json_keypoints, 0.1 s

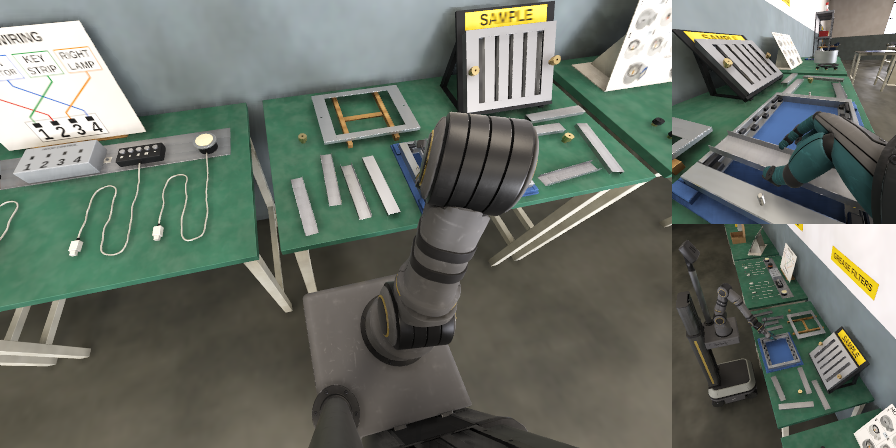R 453 -245 53, 73 0 -68, 0 -100 0, 20, tips 13 17 105, 13 60 106, 5 38 52. Base. Camera 4 144 601, 49 -11 -86, -22 -98 0
{"arm": {"points": [365.3, -245.3, 134.4, 453.1, -224.9, 52.8, 453.2, -264.6, 52.6], "thumb": [13.4, 16.7, 104.7], "index": [12.5, 60.1, 105.6], "middle": [5.4, 37.9, 52.4]}, "base": [0.0, 0.0, 0.000]}

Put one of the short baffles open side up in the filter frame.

{"arm": {"points": [368.0, -248.9, 119.0, 455.0, -235.6, 36.5, 455.1, -260.7, 36.4], "thumb": [14.6, 29.2, 102.5], "index": [14.1, 47.6, 103.0], "middle": [5.4, 37.9, 52.3]}, "base": [-0.1, 0.1, 0.000]}
